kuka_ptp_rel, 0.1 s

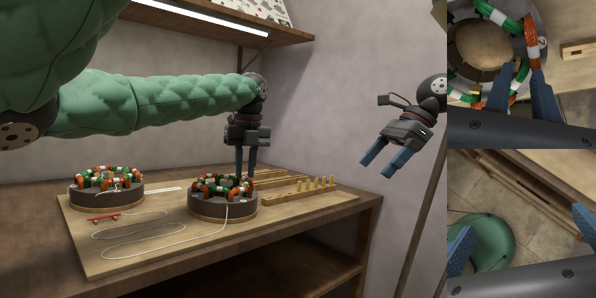R joints -23 23 -3 141 41 -86 -35, 413 -193 995, 27 47 -84, 86 -51 0, 110. L joints 37 33 -65 113 47 -98 54, 592 59 948, 0 0 -100, -22 -98 0, 22. Torso joints 930. Base. Camera -12 406 1115, 89 -42 -15, -42 -91 6

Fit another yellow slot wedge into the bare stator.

L: PTP_REL {A1 0.90, A2 -0.97, A3 -1.04, A4 -0.56, A5 0.24, A6 0.05, A7 -3.10}
